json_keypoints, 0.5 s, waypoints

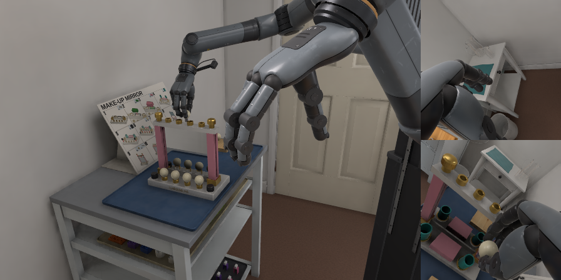R 429 -518 1019, 0 -1 -100, 64 77 -1, 20, tips 17 31 123, 25 67 124, 6 66 124, -14 43 56. L 453 203 1198, 0 0 -100, -100 0 0, 96, tips 17 13 122, 29 -106 123, 6 -107 125, -18 -107 121. Camera 627 521 1346, -24 -89 -38, -96 28 -4
{"right": {"points": [429.0, -517.1, 1139.1, 416.1, -533.6, 1019.3, 441.5, -503.3, 1018.9], "thumb": [16.9, 30.5, 123.0], "index": [25.4, 67.4, 124.4], "middle": [5.6, 65.7, 124.3], "ring": [-13.6, 43.0, 56.0]}, "left": {"points": [452.7, 203.0, 1318.5, 394.7, 203.1, 1198.4, 510.7, 203.2, 1198.5], "thumb": [16.9, 12.7, 122.0], "index": [29.1, -106.0, 123.5], "middle": [5.6, -106.9, 124.6], "ring": [-18.0, -107.0, 121.0]}}

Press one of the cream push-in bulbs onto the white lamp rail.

{"right": {"points": [495.5, -470.3, 1188.6, 489.3, -481.7, 1068.7, 500.9, -460.1, 1068.5], "thumb": [21.8, 64.5, 107.0], "index": [23.4, 46.6, 117.2], "middle": [5.6, 46.9, 116.1], "ring": [-13.5, 43.1, 55.9]}, "left": {"points": [452.7, 203.3, 1318.4, 394.7, 203.3, 1198.4, 510.7, 203.4, 1198.4]}}
